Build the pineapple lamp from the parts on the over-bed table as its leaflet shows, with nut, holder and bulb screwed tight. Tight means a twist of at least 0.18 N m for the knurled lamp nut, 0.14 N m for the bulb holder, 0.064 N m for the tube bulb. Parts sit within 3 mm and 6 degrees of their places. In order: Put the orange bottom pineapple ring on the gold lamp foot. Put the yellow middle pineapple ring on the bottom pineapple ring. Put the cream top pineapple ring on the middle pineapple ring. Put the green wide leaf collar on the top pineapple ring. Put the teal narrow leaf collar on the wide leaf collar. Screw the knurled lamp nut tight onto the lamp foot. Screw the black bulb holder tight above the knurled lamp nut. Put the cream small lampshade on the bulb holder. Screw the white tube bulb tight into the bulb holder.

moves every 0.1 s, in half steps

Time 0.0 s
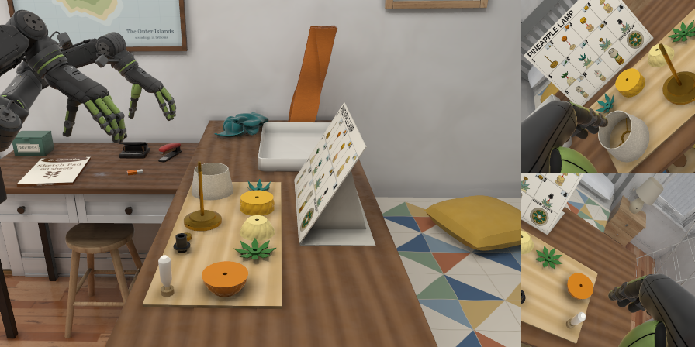C523 R417577492500600499598500483096t515488623i521606624m504606625r487607622l472604602e372549424 L420598604500600500402500518096t515512623i521394624m504394625r487393622l472396602e329575634

R498502498 L498502498
R498496498 L498496498
R498484498e499478504 L498482498e502482500
R498468498e498460502 L498468498e500464500
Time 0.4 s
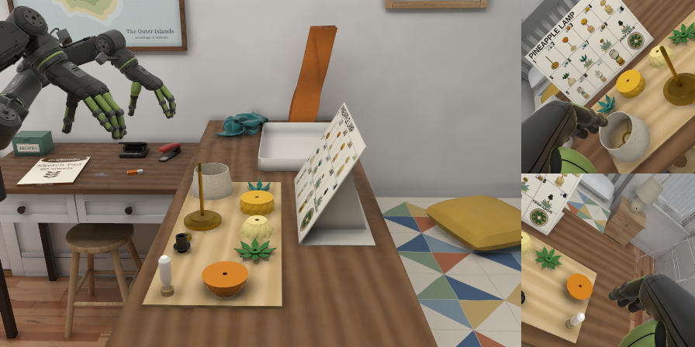C523 R417574492500600499598500483096t515488623i521606624m504606625r487607622l472604602e372548424 L420596604500600499402500518096t515512623i521394624m504394625r487393622l472396602e330573634

R497454496e499450504 L498454498e502454500
R497448496e497450507 L497446496e506456501
R498454498e497452507 L497452496e504458501
R498458498e499454506 L498458498e502460500
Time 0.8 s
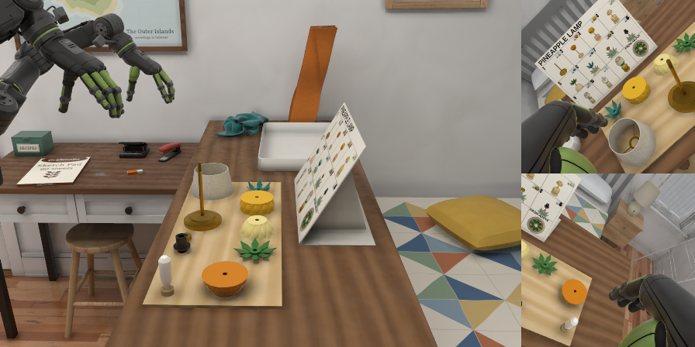C523 R417563492500600499598500483096t515488623i521606624m504606625r487607622l472604602e371538424 L420585604500600500402500518096t515512623i521394624m504394625r487393622l472396602e330564634

R498464498e499456504 L498464498e500460500
R498462498e499456504 L498462498e500460500
R497470496e500460502 L496470499e498460500
R495482497e502470500 L496484499e496468501
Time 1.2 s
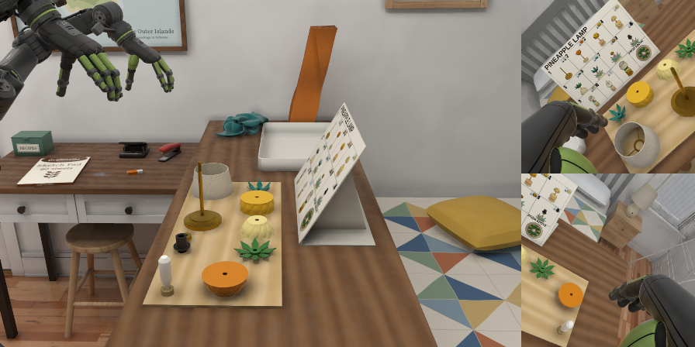C523 R418556492500600499598500482096t515488623i521606624m504606625r487607622l472604602e371529424 L420577604500600499402500518096t515512623i521394624m504394625r487393622l472396602e330555634

hold
R498502498
L496500499
hold
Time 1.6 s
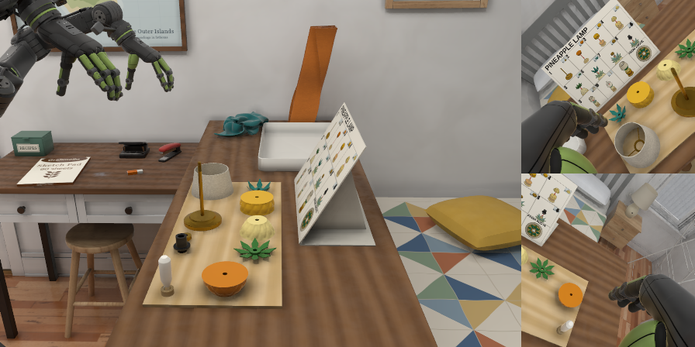C523 R418556492500600499598500483096t515488623i521606624m504606625r487607622l472604602e372528424 L420577604500600499402500518096t515512623i521394624m504394625r487393622l472396602e329553634

hold
B501503502
B505509506
B510518511
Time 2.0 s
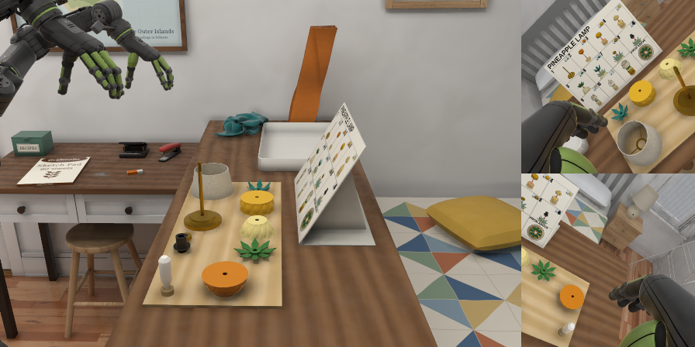C523 R419555494500600500599500484096t515488623i521606624m504606625r487607622l472604602e373528426 L420577606500600500401500517096t515512623i521394624m504394625r487393622l472396602e329553636

B515528517
B519536523
B523543527
B526549530
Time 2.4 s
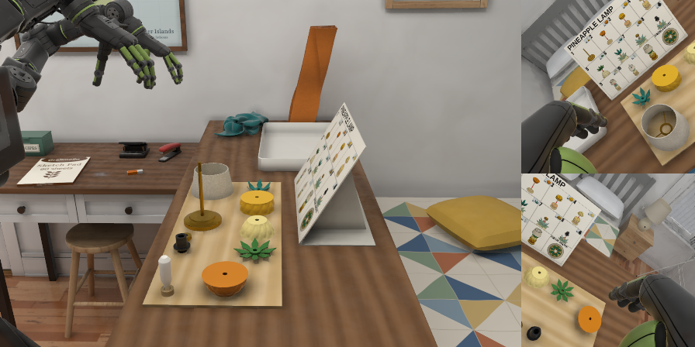C523 R431555518500600499600500491096t515488623i521606624m504606625r487607622l472604602e389528443 L425577629500600500400500510096t515512623i521394624m504394625r487393622l472396602e331553650

B527552532
B527554534
B528554534
B528554534
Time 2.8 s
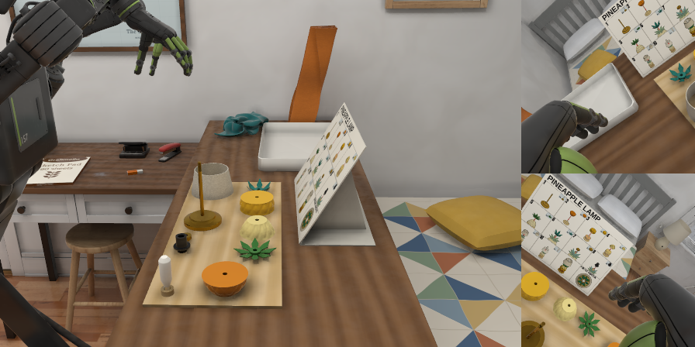C523 R445555551500600499600500501096t515488623i521606624m504606625r487607622l472604602e410528472 L427577662500600499400500500096t515512623i521394624m504394625r487393622l472396602e332553672

B526551532
B524547529
B522541525
B519534521
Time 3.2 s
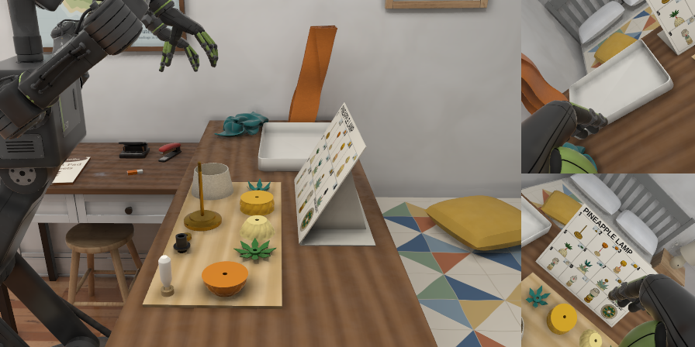C523 R455557585500600497600501509096t515488623i521606624m504606625r487607622l472604602e426528497 L428580693500600498400500491096t515512623i521394624m504394625r487393622l472396602e331553691

B513525517
B507515511
B503505504
L521494480
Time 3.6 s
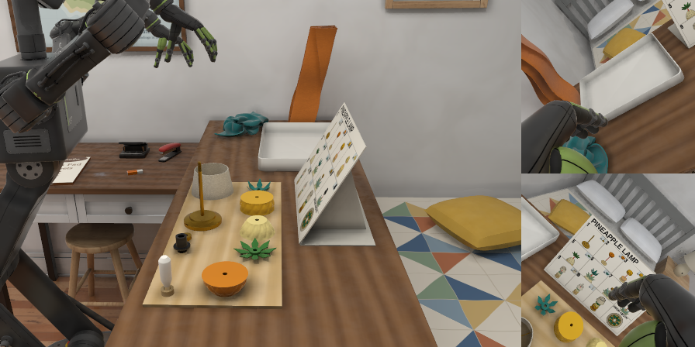C523 R455555587501600500599499512096t515488623i521606624m504606625r487607622l472604602e431530500 L424577695501600501401501488096t515512623i521394624m504394625r487393622l472396602e331552699

L518498497
hold
L501500506
hold
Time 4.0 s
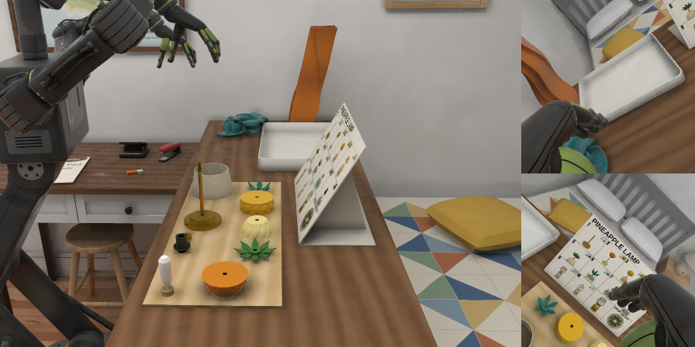C523 R456556589500600499599500512096t515488623i521606624m504606625r487607622l472604602e432529502 L426578697500600500401500488096t515512623i521394624m504394625r487393622l472396602e332553699

L504492487
hold
R502502489
hold
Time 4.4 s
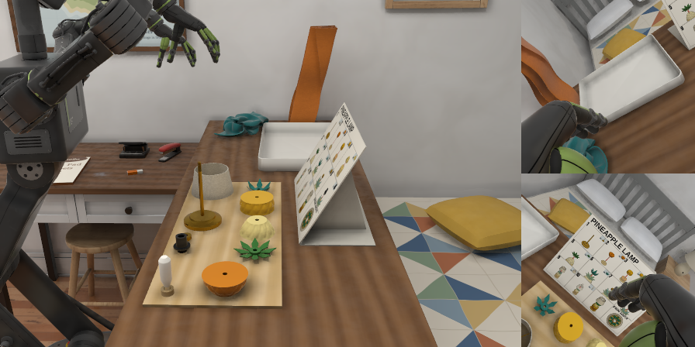C523 R456556588500600499599500512096t515488623i521606624m504606625r487607622l472604602e432529502 L426577696500600500401500488096t515512623i521394624m504394625r487393622l472396602e333553699

R496504499
Rt500497499i500504498m500501499
Rt499490495i500512494m500508496r500504498l500502499 L503496491
Rt499483490i500521487m500516490r500508495l499507495
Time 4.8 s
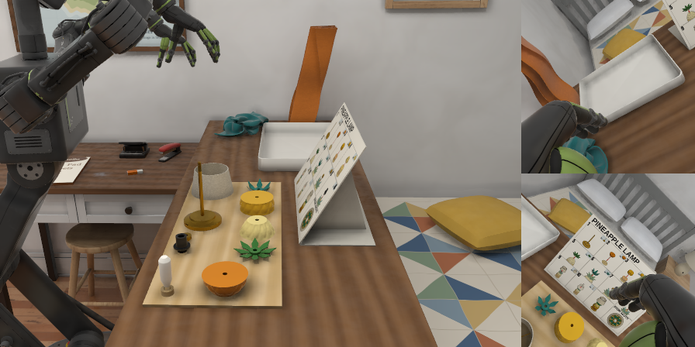C523 R456556588500600499599500512096t514482621i521610623m504610623r487609621l472605602e432529502 L426577696501600500401501488096t515512623i521394624m504394625r487393622l472396602e333553699

R499500492t501480486i500522484m500517488r500517489l499513490
Rt502485488m500516487r500519486l499515487
Rt500491492i500507491l498515486 L505498493
Rt498497496m500506495r500509493
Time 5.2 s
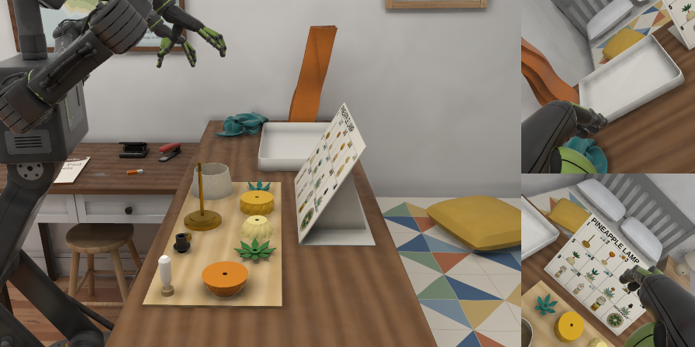C523 R456556588500600499599500512096t515464607i521629608m504629609r487628607l470621588e432529502 L426577696500600500401500488096t515512623i521394624m504394625r487393622l472396602e333553699

hold
R499502494t500503503i500495504m500496504r500495504l502495505
R502508486t501511509i500488510m500488510r500487510
R506518475502502500500t501511509r500487510l501495506
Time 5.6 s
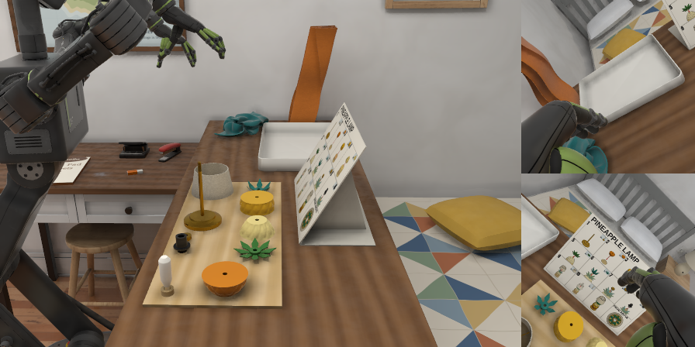C523 R456557587500600499599500512096t515470612i521622613m504623615r487622612l472616593e432530501 L426577696501600500401501488096t515512623i521394624m504394625r487393622l472396602e333553699

R510534456506504501500t501510508m500495504r500495504l500496503
R513550437508504501500m500498501r500497502
R518564420510506500500t500500499i500497501m500498500 L505496491
R521574409512508500500t500493495i500498501m500497502
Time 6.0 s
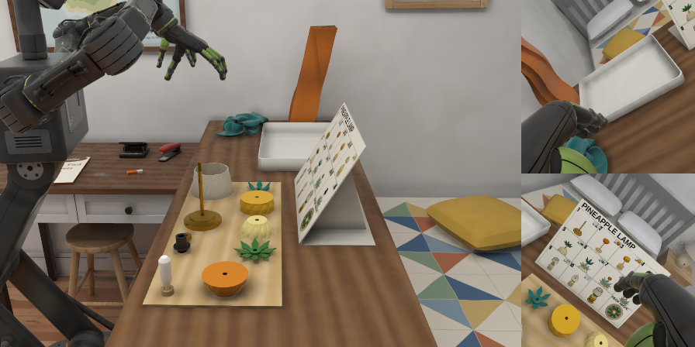C523 R459568574500600506600499507096t515476617i521616617m504618617r487617615l472613595e432538487 L426577696501600500401500488096t515512623i521394624m504394625r487393622l472396602e333553699

R522578405513508502500t500499499
R522578405513506502500t500505503m500501500
R522578407511506502500t500515506i500495502m500498500
R520578407510508500500t500502501i500500501m500499501
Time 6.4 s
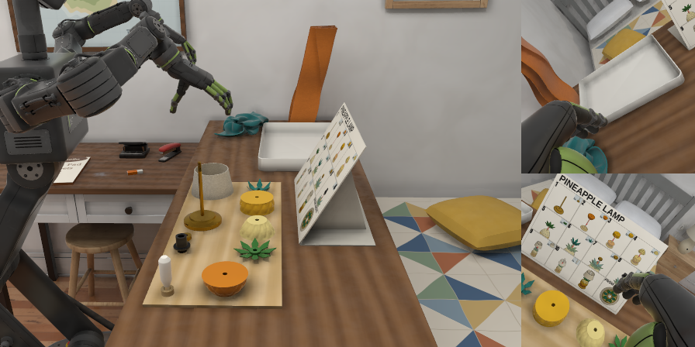C523 R463583557500599513600500503096t515479618i521615618m504617618r487617616l472613595e425553466 L426577696501600500401500488096t515512623i521394624m504394625r487393622l472396602e333553699

R520578407512508500500t500503501i500498501m500498501
R522578405512506500500t500510503i500494502m500495502
R522578405512506500500t500497499i500501499m500501500
R522580405512508500500m500501500e465528472
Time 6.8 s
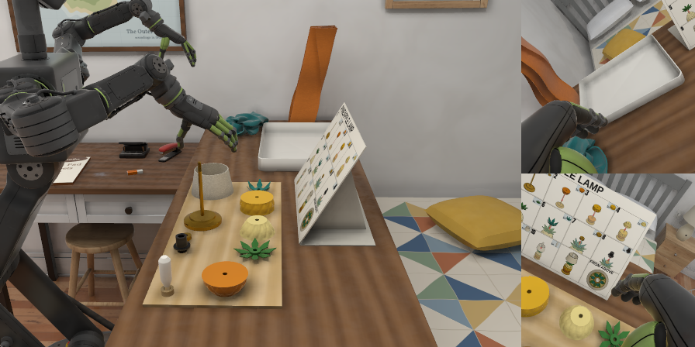C523 R468601535502597523600499497096t515484620i521612619m504615620r487617616l472613595e410567450 L426577696501600500401501488096t515512623i521394624m504394625r487393622l472396602e333553699

R520580407512508500500
R520580407512506500500m500501500
R522578407512506500500
R523578409510508500500
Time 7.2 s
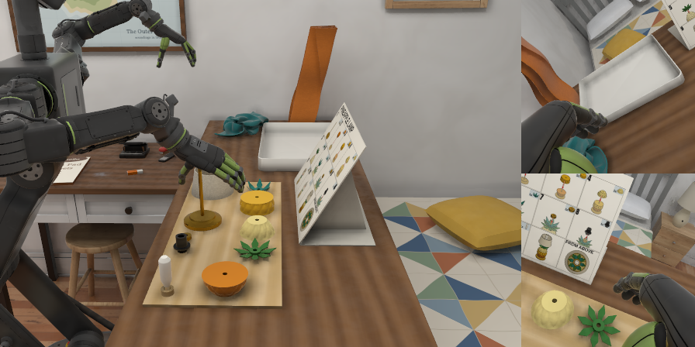C523 R473618515504595532600499491096t515478617i521615618m504616620r487617616l472613595e394573442 L426577696501600500401500488096t515512623i521394624m504394625r487393622l472396602e333553699

R520582407510508500500
R521580409512506500500
R520580407512506500500
R520580407512506500500
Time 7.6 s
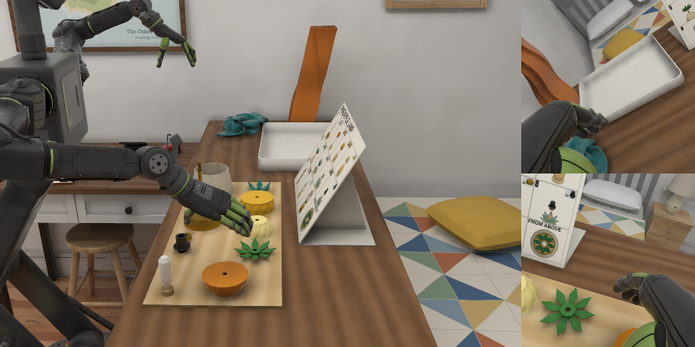C523 R478634496506592539599499486096t515478617i521616618m504617620r487617616l472613595e385575439 L426577696501600500401501488096t515512623i521394624m504394625r487393622l472396602e333553699

R518572416510506500500
R516560428508506501500
R511542447
R506528464504500501500
